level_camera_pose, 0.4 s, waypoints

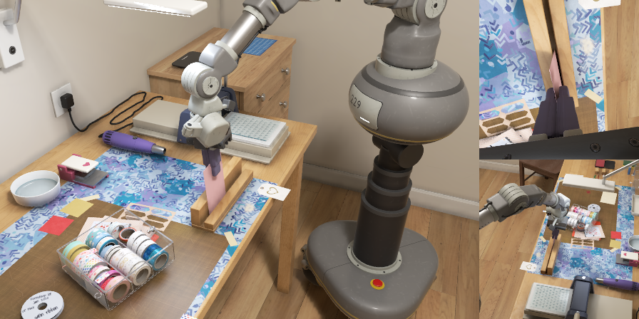R -61 634 949, 9 100 -4, 92 -10 -39, 4. Camera 757, 0 54 84, 100 0 0
R485658487509600496592490461004

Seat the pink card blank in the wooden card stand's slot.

R485661487509600496592491461036
